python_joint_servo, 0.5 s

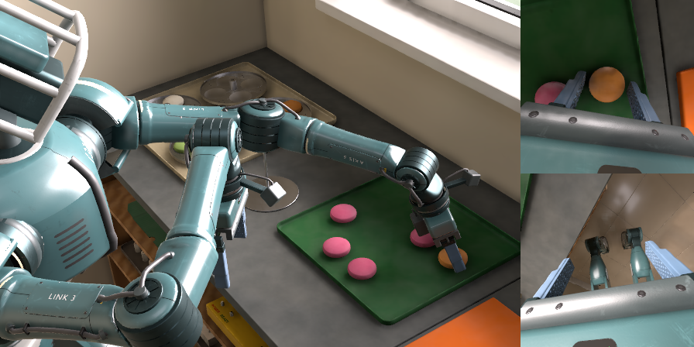R joints 100 16 -78 107 -76 101 -87, 353 -1 994, 0 0 -100, 0 -100 0, 110. L joints 77 24 -82 42 -111 67 36, 691 287 787, 33 8 -94, 27 -96 1, 64. Torso joints 309. Base. Camera 668 -983 1824, -21 81 -55, 98 19 -9
right.servo_j([1.744, 0.277, -1.365, 1.859, -1.335, 1.761, -1.519])
right.gripper.move(0.110)
left.servo_j([1.343, 0.427, -1.422, 0.732, -1.939, 1.161, 0.628])
left.gripper.move(0.064)
torso.move(0.309)
base.move(0.000, 0.000, 0.000)

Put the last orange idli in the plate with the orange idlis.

left.servo_j([1.343, 0.428, -1.423, 0.733, -1.939, 1.161, 0.629])
left.gripper.move(0.049)
